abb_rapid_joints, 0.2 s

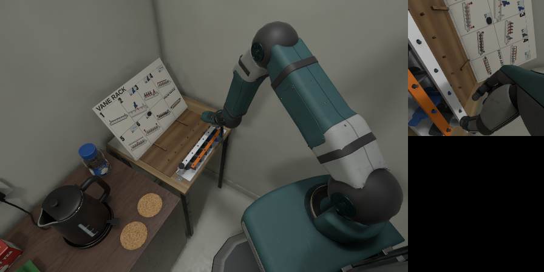R joints -9 60 107 -35 -40, 629 85 100, 34 -33 -88, 76 65 5, 20, tips 15 22 124, 15 72 126, 7 43 74. Torso joints 822. Base. Camera -9 342 878, 59 -20 -79, -32 -95 0
MoveAbsJ [-9.5,60.1,107.5,-35.4,-40.0], vmax, fine, tool0;
g_MoveTo 20.4;
Set_thumb [14.9,22.1,124.4];
Set_index [15.3,71.6,125.6];
Set_middle [6.6,43.3,74.1];
Set_torso [822.5];
Set_base [0.0,0.0,0.0];

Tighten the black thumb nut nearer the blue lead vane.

MoveAbsJ [-7.1,61.7,104.4,-35.1,-50.3], vmax, fine, tool0;
g_MoveTo 20.6;
Set_thumb [15.0,22.3,124.4];
Set_index [15.3,71.4,125.7];
Set_middle [6.6,43.4,74.3];
Set_base [0.2,0.0,0.0];
